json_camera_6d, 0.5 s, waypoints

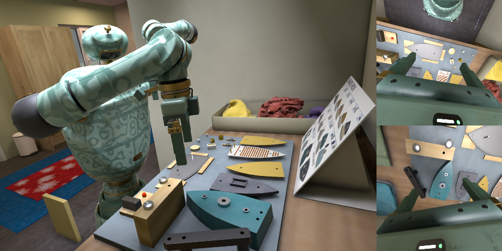R -8 50 503, 15 94 31, 10 -33 94, 110. L -89 -123 826, 13 94 32, 46 -34 82, 110. Base. Camera 1226, -13 -94 -31
{"right": {"position": [-0.008, 0.050, 0.503], "rotation": [-0.983, 0.107, 0.147, 0.105, -0.326, 0.939], "gripper": 0.110}, "left": {"position": [-0.089, -0.123, 0.826], "rotation": [-0.879, -0.039, 0.475, 0.459, -0.338, 0.821], "gripper": 0.110}, "base": [0.000, 0.000, 0.000]}

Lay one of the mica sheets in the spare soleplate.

{"right": {"position": [0.053, 0.039, 0.541], "rotation": [-0.827, 0.363, -0.431, -0.496, -0.107, 0.862], "gripper": 0.110}, "left": {"position": [-0.089, -0.124, 0.826], "rotation": [-0.879, -0.038, 0.476, 0.459, -0.338, 0.822], "gripper": 0.110}, "base": [0.000, 0.000, 0.000]}
